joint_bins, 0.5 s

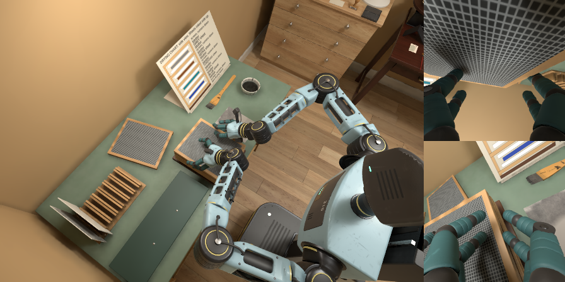R joints 92 42 -102 115 -147 70 27, 582 -120 934, 79 0 -62, -29 -88 -38, 24, tips 18 -20 131, 19 20 131, -19 20 131, -19 -20 131. L joints 100 22 -108 103 45 -72 16, 585 34 935, 74 1 -67, -14 98 -14, 90, tips 18 53 131, 19 -53 131, -19 -53 131, -19 54 131. Torso joints 640. Base. Camera 339 361 1853, 22 -39 -89, -83 -56 4

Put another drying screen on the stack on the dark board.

127 129 128 127 127 127 128 55 128 128 128 128 128 128 128 128 128 128 128 128 127 129 128 129 127 128 128 172 128 128 128 128 128 128 128 128 128 128 128 128 128 128 128 128
